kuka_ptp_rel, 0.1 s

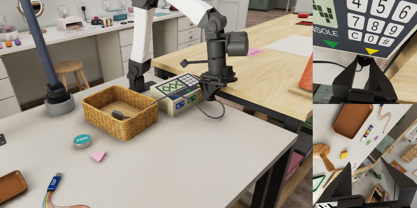R joints -32 -42 144 35 57 14, 291 -324 126, 78 16 -61, 28 78 56, 75. L joints -22 11 111 50 87 -19, 341 418 40, 16 0 -99, -5 100 -1, 31. Camera 844 -187 448, -70 52 -49, 61 79 -4

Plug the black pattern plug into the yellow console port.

L: PTP_REL {A1 -0.35, A2 -0.57, A3 0.53, A4 -0.23, A5 -0.04, A6 -0.16}
L: GRIP(21.1)
